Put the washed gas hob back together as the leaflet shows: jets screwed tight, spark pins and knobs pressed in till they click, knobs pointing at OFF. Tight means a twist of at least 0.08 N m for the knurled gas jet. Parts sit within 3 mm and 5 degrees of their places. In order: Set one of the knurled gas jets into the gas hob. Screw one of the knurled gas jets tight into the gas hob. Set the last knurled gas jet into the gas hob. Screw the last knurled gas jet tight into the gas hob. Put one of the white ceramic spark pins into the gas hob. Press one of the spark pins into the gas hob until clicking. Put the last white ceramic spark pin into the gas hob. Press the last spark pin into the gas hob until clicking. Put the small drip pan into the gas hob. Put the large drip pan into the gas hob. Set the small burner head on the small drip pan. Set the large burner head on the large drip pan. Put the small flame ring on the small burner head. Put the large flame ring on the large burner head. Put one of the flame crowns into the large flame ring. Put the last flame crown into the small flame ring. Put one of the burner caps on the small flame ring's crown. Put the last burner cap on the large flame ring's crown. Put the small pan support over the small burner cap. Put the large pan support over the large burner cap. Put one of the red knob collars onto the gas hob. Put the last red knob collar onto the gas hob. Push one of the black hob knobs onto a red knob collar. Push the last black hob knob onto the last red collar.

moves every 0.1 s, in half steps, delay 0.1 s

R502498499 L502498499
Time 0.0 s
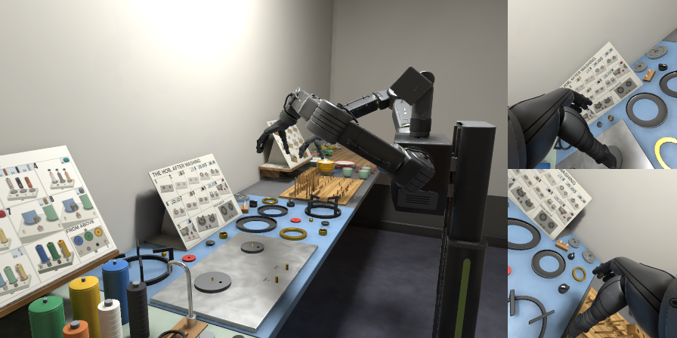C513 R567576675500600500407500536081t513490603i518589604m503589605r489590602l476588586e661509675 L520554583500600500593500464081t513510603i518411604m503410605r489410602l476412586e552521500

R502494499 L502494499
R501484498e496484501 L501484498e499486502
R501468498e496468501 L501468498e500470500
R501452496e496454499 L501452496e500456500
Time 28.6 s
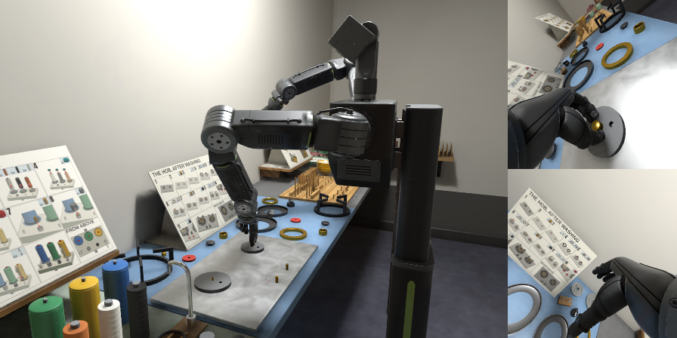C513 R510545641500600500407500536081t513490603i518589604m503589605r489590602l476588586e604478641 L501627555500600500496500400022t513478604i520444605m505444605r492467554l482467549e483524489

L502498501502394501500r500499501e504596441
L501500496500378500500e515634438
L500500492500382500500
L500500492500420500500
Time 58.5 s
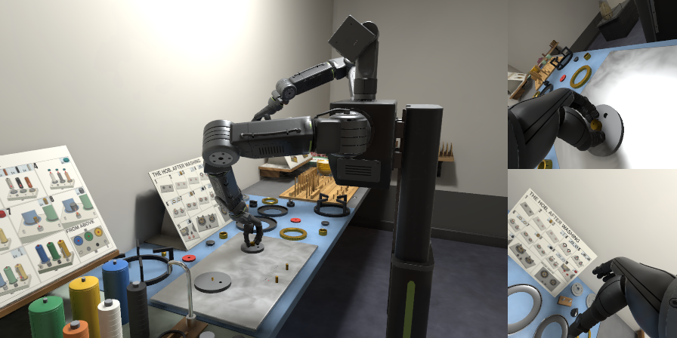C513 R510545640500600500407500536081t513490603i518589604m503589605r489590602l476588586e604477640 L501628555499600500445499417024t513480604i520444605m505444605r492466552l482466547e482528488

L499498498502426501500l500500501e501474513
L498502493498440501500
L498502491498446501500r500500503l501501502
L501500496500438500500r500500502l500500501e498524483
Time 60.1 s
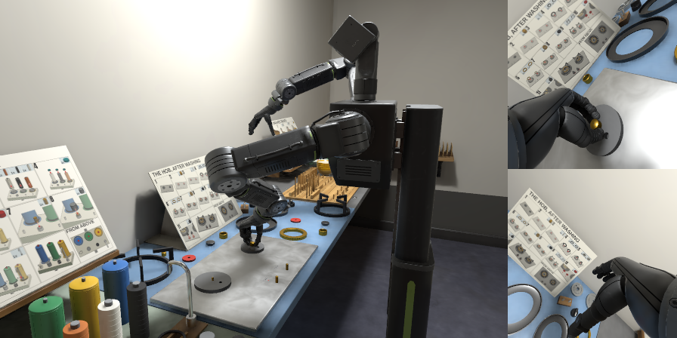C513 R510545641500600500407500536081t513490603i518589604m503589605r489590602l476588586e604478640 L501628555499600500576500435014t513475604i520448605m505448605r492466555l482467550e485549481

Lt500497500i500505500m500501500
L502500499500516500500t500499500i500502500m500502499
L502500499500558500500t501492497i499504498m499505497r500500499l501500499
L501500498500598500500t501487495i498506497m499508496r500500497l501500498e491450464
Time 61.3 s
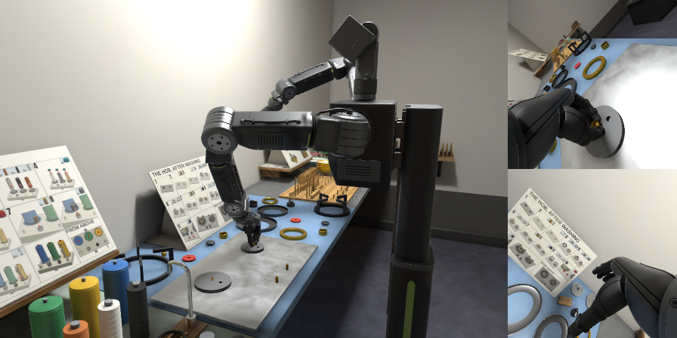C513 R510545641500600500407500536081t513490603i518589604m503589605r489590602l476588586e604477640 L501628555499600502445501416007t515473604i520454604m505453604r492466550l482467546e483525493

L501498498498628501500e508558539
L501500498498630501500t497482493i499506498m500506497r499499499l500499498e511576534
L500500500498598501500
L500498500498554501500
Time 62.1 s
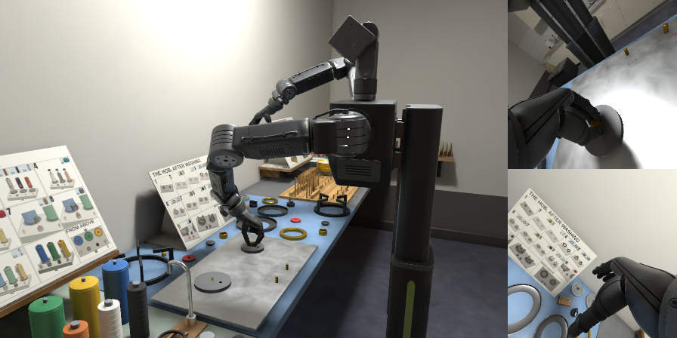C513 R510545641500600500407500536081t513490603i518589604m503589605r489590602l476588586e604477640 L501628554500600500400500501007t514472604i520453605m505451605r491465548l482465543e485537502

Lt497485494m500508497
L502498501500498500500t499493498i499503499m500504499e500508492
L502498501500494500500t501500500i500499500m500500499e499512487
L502500501500484500500t501501500m500499500e498512483
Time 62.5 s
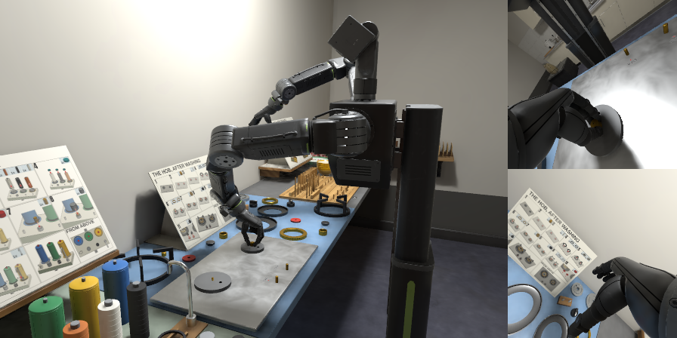C513 R510545641500600500407500536081t513490603i518589604m503589605r489590602l476588586e604477640 L501628555500600500400500500008t513472604i520453605m506451605r491465547l482465543e485538501

L502500499502450501500t501501500i500498500m500498500
L502500499502410501500t500502500i500498500m500498500
L501500498502382501500t500503500i500496500m500495500
L501500496500372500500t499504500i500493500m500493500r500500503l500501503
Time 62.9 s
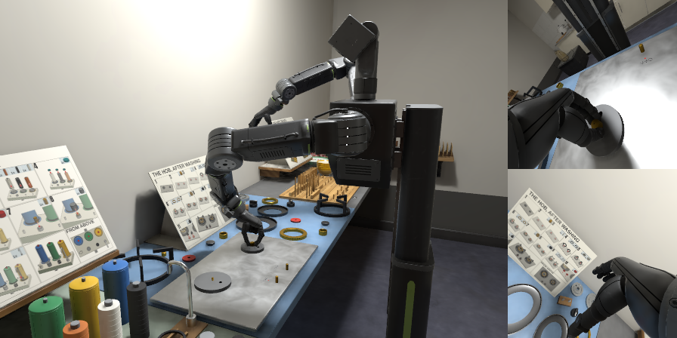C513 R510545641500600500407500536081t513490603i518589604m503589605r489590602l476588586e604477640 L501628555499600500406499465013t514475604i520450605m505449605r491465547l482465543e483537491

L501498496502370499500t500504500i500492500m500493500r500501503
L504498499503374497500t499504500i499492500r500501506l500502505
L502496501505396497500m500497500l500501502e500442525
L501498498502422501500t500499500i500500501m500501500r500501505l501501504e501466519
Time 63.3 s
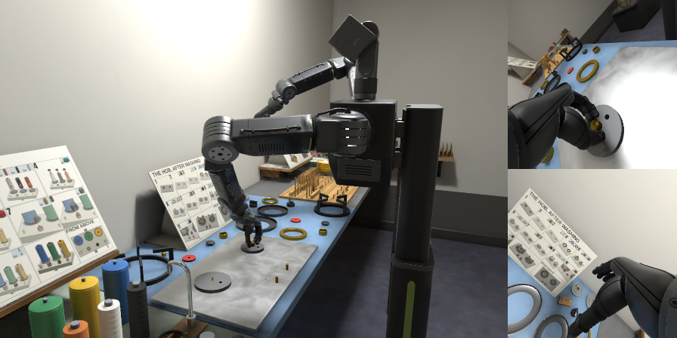C513 R510545641500600500407500536081t513490603i518589604m503589605r489590602l476588586e604477640 L501628555500600500450500414024t513479604i520443605m505442605r492466551l482466546e482529488

L498500493499440502500t500492499i500502500m500502499r500500502
L498502491498446501500t501485497i500506499m500506498r500500499l501500500
L499500496500442500500t500501500i500501500m500499500r500500501l500500501e499518487
L502498501502418501500t500497499i500503500m500502500r500501500e499550466
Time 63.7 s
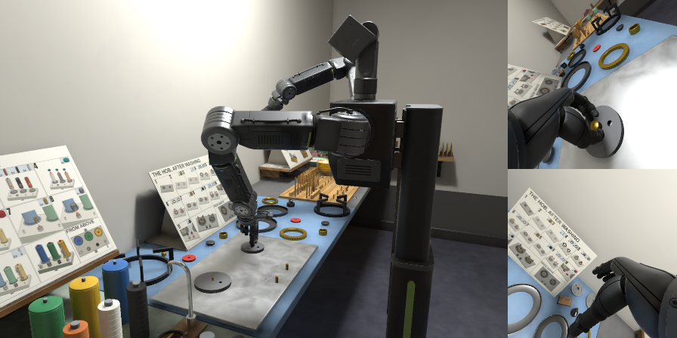C513 R510545641500600500407500536081t513490603i518589604m503589605r489590602l476588586e604477640 L501628555500600500496500400016t513473603i520444605m505445604r492466554l482467549e483525489

L504500501502394501500t500505501i500499501m500499502r500500501e504600439
L503500497500378500500t500503501m500500501e515632438
L502500492498382499500t501503501
L500500492498420499500t500501500
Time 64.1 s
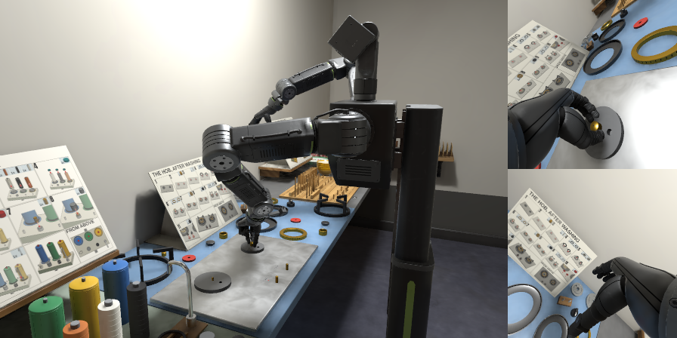C513 R510545641500600500407500536081t513490603i518589604m503589605r489590602l476588586e604477640 L501628555500600501556500417021t512478604i520444605m506444605r492466555l482467550e484544480

L501500498499460502500t500499500
Lt500499500
Lt500496500i500504500m500503500
Lt500495500i500505500m500505500
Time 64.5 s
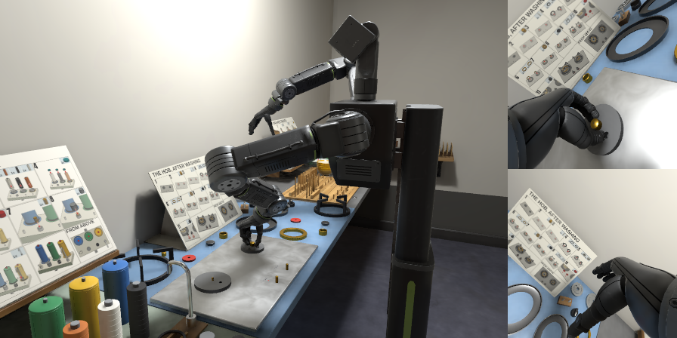C513 R510545641500600500407500536081t513490603i518589604m503589605r489590602l476588586e604477640 L501628555500600499576500435021t513478605i520444605m506444605r492466555l482467550e485548482

Lt500495500i500506500m500505500
Lt500495500i500506500m500505500
Lt500495500i500501500m500505500
Lt500499500i500501500m500501500
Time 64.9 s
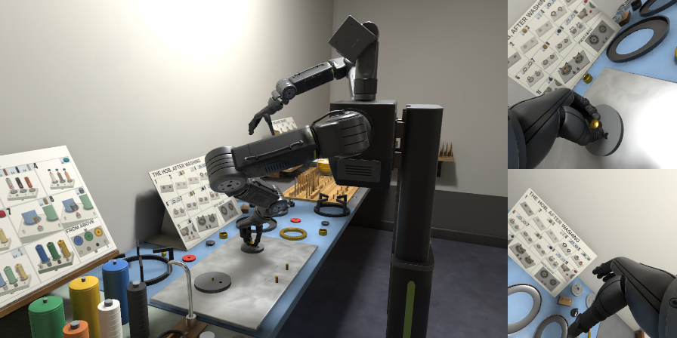C513 R510545641500600500407500536081t513490603i518589604m503589605r489590602l476588586e604477640 L501628555499600500576500435011t513473605i520450606m506449606r492466555l482467550e485548482

Lt501492497i499504498m499504498l500500499
Lt501484494i499508497m499507496r500500497l500500498
L501500498500510500500t502483494i499508497m499508496l501500498
L501500498500550500500l501499498
L501500498500592500500t501484494i498508497r500500498l501499498e492456461
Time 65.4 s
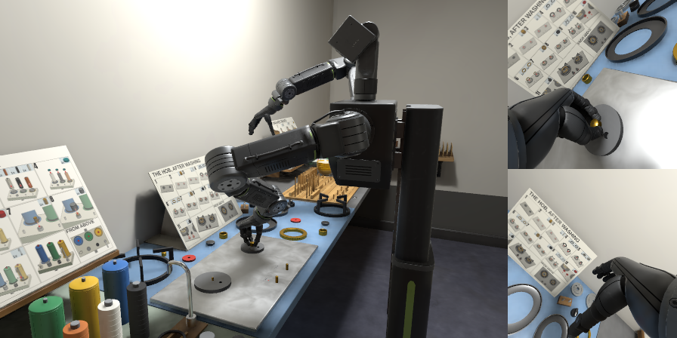C513 R510545641500600500407500536081t513490603i518589604m503589605r489590602l476588586e604477640 L501628555500600499570500428007t513471604i520452605m504451605r492466553l482467548e485547480

L501500498500620500500t501482493i498508497m500508496r500500498e490442462
L502500499500630500500t500482493i498509497r500500498l500500498
L502500501502634499500r500500498l500500498
L501498502502628499500r500500498
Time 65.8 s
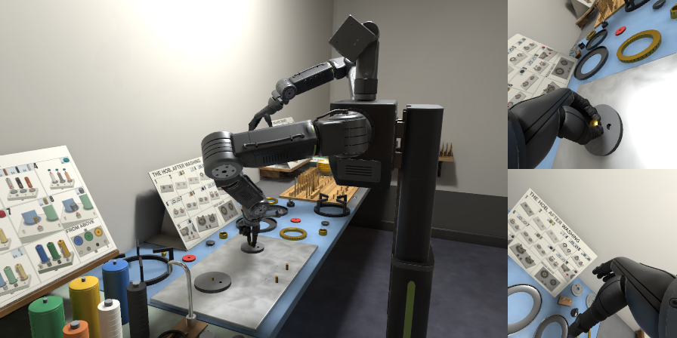C513 R510545640500600500407500536081t513490603i518589604m503589605r489590602l476588586e604477640 L501628555499600499511500401007t514471604i519452605m504451605r492466551l482466546e483539477

L499498502502606501500e501424598
L498498499500584500500t498482493i499507497r500499498l500499498e505460572
L499500498498570501500m501505498e505486543
L499500498496568501500t495481493
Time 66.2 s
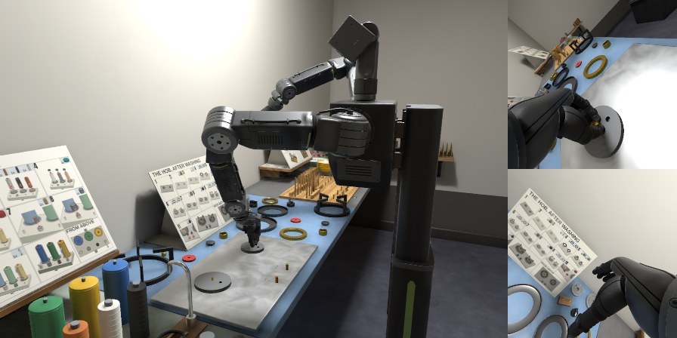C513 R510545641500600500407500536081t513490603i518589604m503589605r489590602l476588586e604477640 L501628555500600501450501413005t517471604i519454605m504453604r492466548l482466544e483525491

L500500500498584501500t494482493r500499499e503520534
Re494498500 L502498501500608500500e506544531
L502500501499624502500i499506498e507566527
L500500500499626502500e512572539
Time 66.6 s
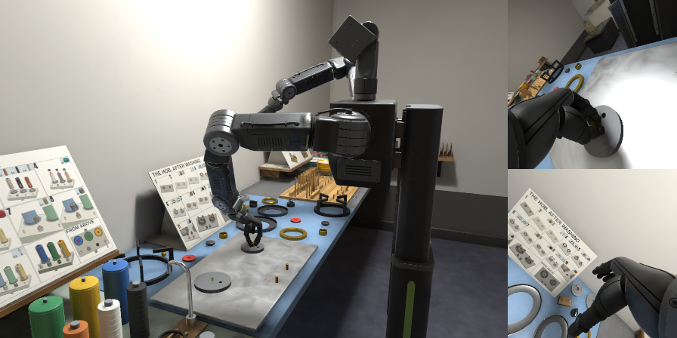C513 R510545640500600500407500536081t513490603i518589604m503589605r489590602l476588586e604477640 L501628554500600501408501462006t516472604i520454604m506452605r492465547l482465543e484530498

L499500502498590501500e513556530
L501500502498546501500t494482493m499507497r499499500
hold
hold
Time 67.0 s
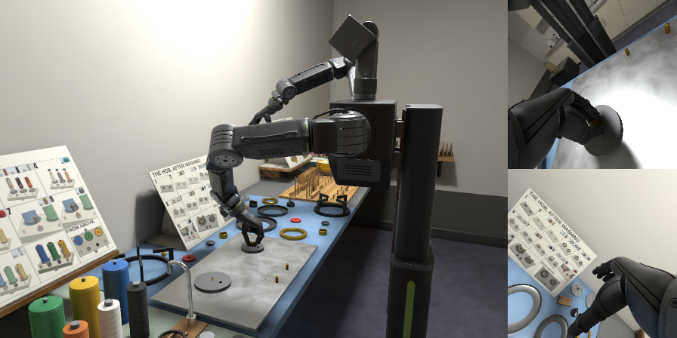C513 R510545641500600500407500536081t513490603i518589604m503589605r489590602l476588586e604477640 L501628554500600500400500500006t515471604i520453605m505451605r491464547l482465543e485537502

hold
L502500499
hold
hold
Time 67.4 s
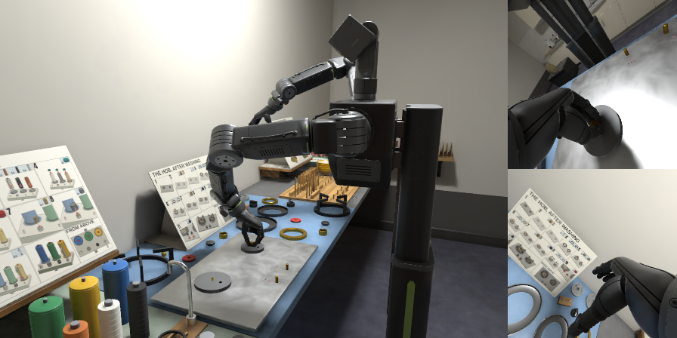C513 R510545641500600500407500536081t513490603i518589604m503589605r489590602l476588586e604477640 L501628554500600500400500501006t514471604i520454605m505451605r491464547l482465543e485537502

L502498501
Lt496484493i499504498
L501500502t497493497i500502499m500504498
L503500503t501500500i500499500m500501500e501512496
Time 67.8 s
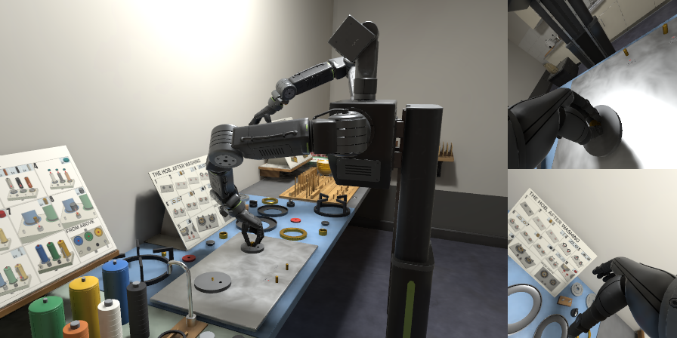C513 R510545641500600500407500536081t513490603i518589604m503589605r489590602l476588586e604477640 L501628554500600500400500501006t513471604i520454605m505450605r491464547l482465543e485537502

L503500503500496500500t501501500i500499500m500499500
L503500503500492500500t500501500i500498500m500498500
L501500502502462501500t499502500i500498500m500497500
L502500501502422501500t499504500i500497500m500496500
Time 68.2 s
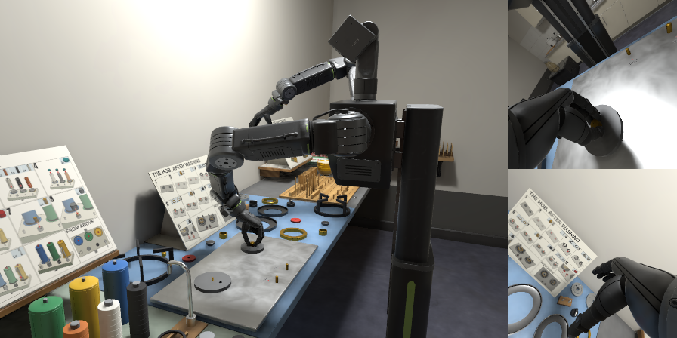C513 R510545641500600500407500536081t513490603i518589604m503589605r489590602l476588586e604477640 L501628555500600500400500493011t515474604i520451605m505449605r491464547l482465543e485538500

L501500498502388501500t497505500i500493500m500495500r500500501l500500502
L501500496502374501500t498505500i500491500r501503503l500501503
L501500496502370499500t498505500i499492500r500501504l500502505
L504500499503370497500i499494500m501498500r500501503l500501503
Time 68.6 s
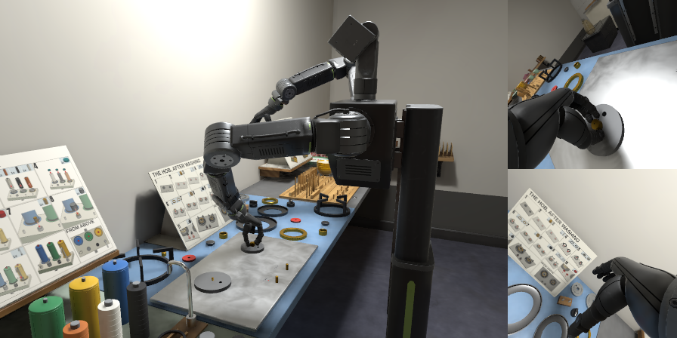C513 R510545641500600500407500536081t513490603i518589604m503589605r489590602l476588586e604477640 L501628555498600499423498437021t512478604i520445605m505444605r492466549l482466545e483535490

L504498501505386497500i499496501m501498501r500500502l500500503
L502498499502410499500t501499501i500500501m501499501r500501504l501500503e501466519
L499500496500430500500t502492499i500501500m500502499l501500502
L498502491498440501500t503483496i500507498m499508497r500500501l501500499
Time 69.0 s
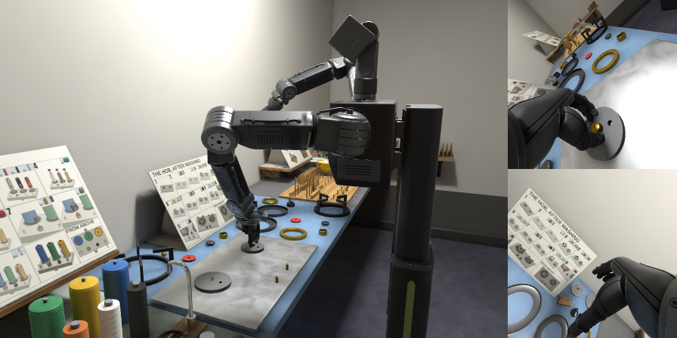C513 R510545641500600500407500536081t513490603i518589604m503589605r489590602l476588586e604477640 L501628556500600501478501403026t511480605i519441605m506442606r492466554l482467549e483525491

L500500494499436502500t501500500i500502500m499500500l501500500e498522483
L502498501502414501500t501503501i501501501m500498501r500500501l500500501e499558458
L503498503502390501500t501505501e505604437
L503500497500376500500e518636443
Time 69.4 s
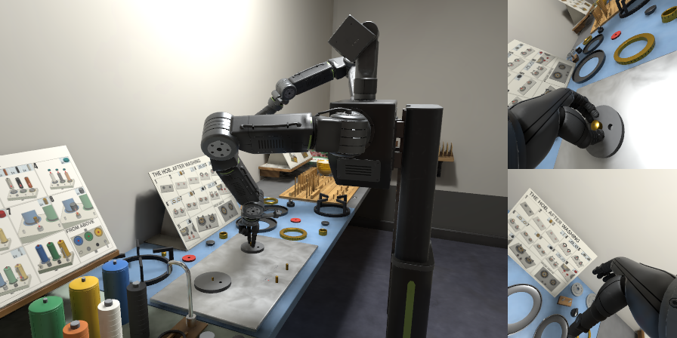C513 R510545641500600500407500536081t513490603i518589604m503589605r489590602l476588586e604477640 L501628556500600501532501405021t513477604i520443606m505444605r492466555l482467550e483533484

L500500492500384500500t500501500
L500500492500424500500
hold
L502500501501490502500t500499500
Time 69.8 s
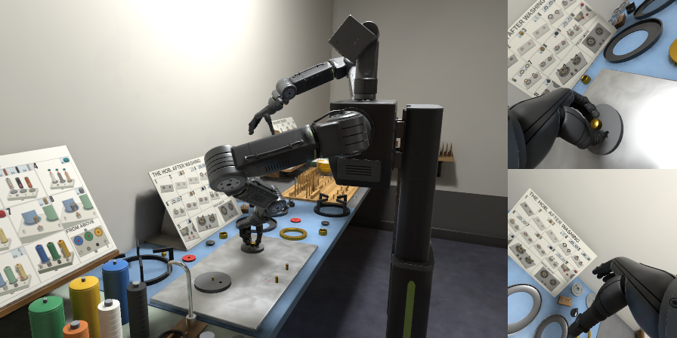C513 R510545641500600500407500536081t513490603i518589604m503589605r489590602l476588586e604477640 L501628554500600500575500433022t513478604i520444606m505444605r492466555l482467550e485548481

Lt500496500i499505500m500504500
Lt500495500i500506500m500505500
Lt500495500i500506500m500505500
Lt500495500i500507499m500505500
